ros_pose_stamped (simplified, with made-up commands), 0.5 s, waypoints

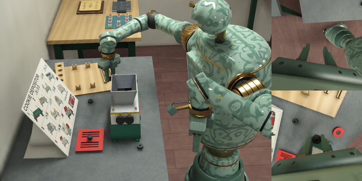R 422 -432 132, 0 1 -100, -89 -46 0, 27. L 312 347 328, -1 1 -100, -52 -85 0, 42. Base. Camera 733 1142 1125, -23 -80 -56, -96 29 -2
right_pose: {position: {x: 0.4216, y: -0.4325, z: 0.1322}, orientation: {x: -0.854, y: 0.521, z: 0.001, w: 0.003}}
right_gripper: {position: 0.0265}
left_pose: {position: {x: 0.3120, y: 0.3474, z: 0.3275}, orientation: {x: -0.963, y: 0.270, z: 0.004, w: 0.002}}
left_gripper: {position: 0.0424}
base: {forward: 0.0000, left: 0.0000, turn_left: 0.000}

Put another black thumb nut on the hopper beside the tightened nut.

right_pose: {position: {x: 0.4230, y: -0.4277, z: 0.1572}, orientation: {x: -0.945, y: 0.328, z: 0.002, w: 0.003}}
right_gripper: {position: 0.0160}
left_pose: {position: {x: 0.3115, y: 0.3481, z: 0.3267}, orientation: {x: -0.962, y: 0.272, z: 0.002, w: 0.002}}
base: {forward: -0.0001, left: 0.0000, turn_left: 0.000}
